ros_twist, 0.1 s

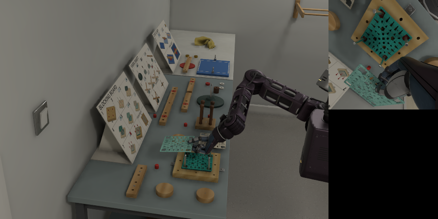R 551 38 152, 98 18 -10, -10 -2 -99, 1, tips 13 31 105, 20 45 105, 6 45 105, -8 35 48, -18 35 43. Base. Camera 203 1383 991, 29 -85 -44, -94 -34 3

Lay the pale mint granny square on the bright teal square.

twist: {linear: {x: -0.135, y: -0.181, z: -0.057}, angular: {x: 0.02, y: -0.23, z: 0.04}}
gripper: {position: 0.000}
thumb: {thumb_x: 0.000, thumb_y: 0.000, thumb_z: 0.000}
index: {index_x: 0.000, index_y: 0.000, index_z: 0.000}
middle: {middle_x: 0.000, middle_y: 0.000, middle_z: 0.000}
ring: {ring_x: 0.000, ring_y: 0.000, ring_z: 0.000}
little: {little_x: 0.000, little_y: 0.000, little_z: 0.000}
cmd_vel: {linear: {x: 0.000, y: 0.000}, angular: {z: 0.00}}
